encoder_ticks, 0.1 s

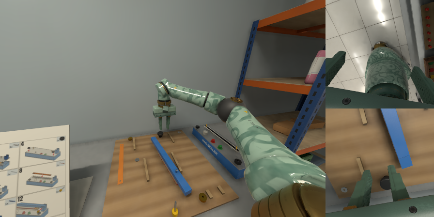R joints 127 61 -98 79 -127 125 3, 578 -444 122, -1 0 -100, 49 87 0, 28. L joints 61 97 -33 144 142 -115 118, 330 350 63, -7 -1 -100, 49 -87 -3, 110. Torso joints 151. Base. Head -46 20. Camera 223 -67 421, 65 -67 -35, -72 -70 0
3493,2747,934,2947,608,3469,2084,28,2739,3146,1674,3686,3666,736,3393,110,151,0,0,2048,1527,2279

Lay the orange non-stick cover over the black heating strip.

3455,2672,961,2914,625,3441,2140,30,2739,3147,1674,3686,3666,737,3392,110,151,0,0,2048,1527,2279
